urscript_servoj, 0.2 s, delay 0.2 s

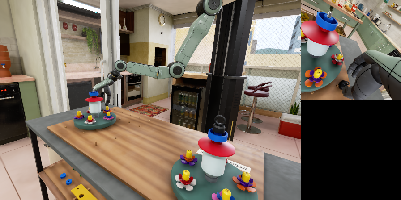R joints 13 20 79 5 -63 -8, 709 -107 72, 0 0 -100, 99 -10 0, 38, tips 20 28 149, 30 85 150, 8 85 150, -13 49 79. Torso joints 816. Base. Camera 725 826 345, -33 -91 -26, -94 33 3
servoj([0.2228, 0.3503, 1.3859, 0.0826, -1.0954, -0.1361])
rq_move(171)
set_thumb([0.020, 0.028, 0.149])
set_index([0.030, 0.085, 0.150])
set_middle([0.008, 0.085, 0.150])
set_ring([-0.013, 0.049, 0.079])
set_torso([0.816])
set_base([0.000, 0.000, 0.0000])

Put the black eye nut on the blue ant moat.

servoj([0.2237, 0.3476, 1.2803, 0.0887, -0.9895, -0.1482])
rq_move(197)
set_thumb([0.020, 0.034, 0.149])
set_index([0.030, 0.078, 0.150])
set_middle([0.008, 0.078, 0.150])
set_base([0.000, 0.000, 0.0002])
